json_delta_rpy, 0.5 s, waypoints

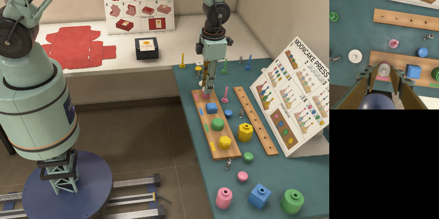R 733 -2 879, 1 0 -100, 0 -100 0, 37. Base. Camera 417 -946 1627, 10 73 -67, 99 -14 0

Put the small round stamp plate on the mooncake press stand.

{"arm": {"position": {"x": 0.3, "y": 0.0, "z": -9.2}, "grip": 0.16}, "base": {"forward": -0.1, "left": 0.0, "turn_left": 0.0}}
